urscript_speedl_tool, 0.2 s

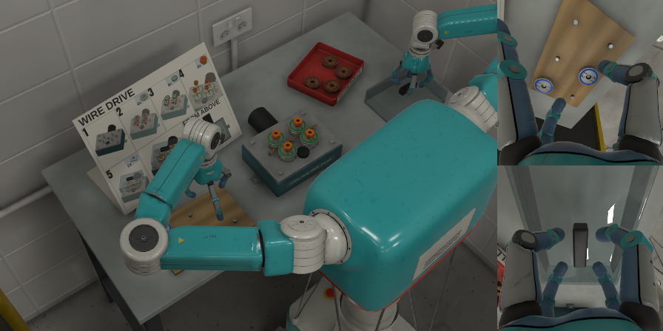R 459 1367 1314, -1 100 0, -15 0 -99, 52, tips 0 -33 123, 33 0 123, 0 33 123, -33 0 123. L -119 1304 894, -1 100 1, 93 0 37, 60, tips 0 36 123, 90 0 114, 0 -37 123, -96 0 109. Base. Camera 1453, -1 80 60, 100 1 0

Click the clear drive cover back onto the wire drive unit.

speedl(in_tool([-0.002, -0.002, 0.056, 0.00, 0.00, 0.00]), a=5) # right
rq_move(150) # right
set_thumb([0.000, 0.000, 0.000]) # right
set_index([0.000, 0.000, 0.000]) # right
set_middle([0.000, 0.000, 0.000]) # right
set_ring([0.000, 0.000, 0.000]) # right
speedl(in_tool([0.000, 0.000, 0.000, 0.00, 0.00, 0.00]), a=5) # left
rq_move(135) # left
set_thumb([0.000, 0.000, 0.000]) # left
set_index([0.000, 0.000, 0.000]) # left
set_middle([0.000, 0.000, 0.000]) # left
set_ring([0.000, 0.000, 0.000]) # left
set_base([0.000, 0.000, 0.00])
